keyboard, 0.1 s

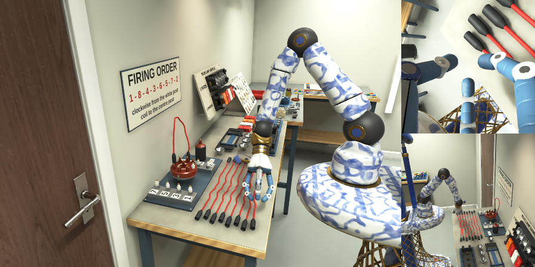R 182 543 758, -16 74 -65, 17 67 72, 29, tips 0 -23 146, 19 11 146, -20 12 146. Base. Camera 623, -1 37 93, 100 3 0

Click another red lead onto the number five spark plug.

> f1 x1
